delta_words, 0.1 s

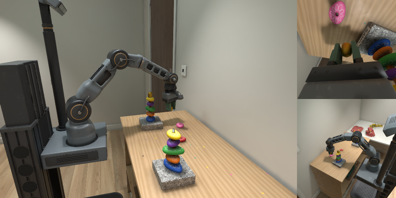R 133 380 1068, 3 100 1, -78 3 -63, 28. Base. Camera 1294, 0 29 96, 100 2 0

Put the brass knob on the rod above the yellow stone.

R right 18 up 16 near 48 ccw 1 close 27
